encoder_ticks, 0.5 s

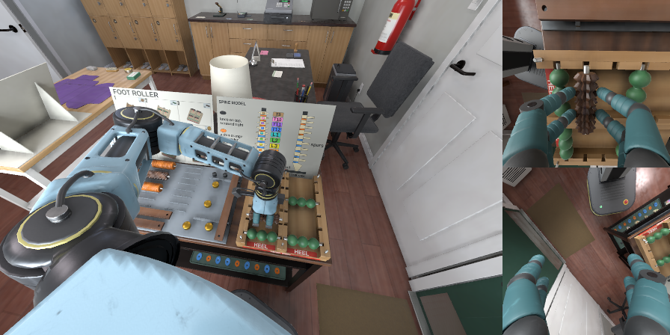R joints 122 84 -91 132 113 -110 -29, 316 -302 315, 0 0 -100, 16 99 0, 112, tips 19 -66 131, 19 66 131, -19 66 131, -19 -66 131. L joints 78 52 -96 127 -105 83 101, 353 150 82, 0 0 -100, 91 41 0, 28, tips 19 22 130, 19 -22 131, -19 -23 131, -19 22 131. Torso joints 665. Base. Head 33 49. Camera 118 42 603, 55 36 -75, 55 -84 0
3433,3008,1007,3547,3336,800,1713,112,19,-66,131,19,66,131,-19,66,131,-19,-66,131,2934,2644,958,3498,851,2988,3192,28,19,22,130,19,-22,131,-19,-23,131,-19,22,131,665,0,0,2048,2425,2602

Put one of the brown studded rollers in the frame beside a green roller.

3433,3008,1007,3547,3336,800,1713,112,19,-66,131,19,66,131,-19,66,131,-19,-66,131,2906,2632,938,3477,813,2963,3192,13,19,13,128,20,-7,125,-18,-7,126,-18,5,125,666,0,0,2048,2425,2602
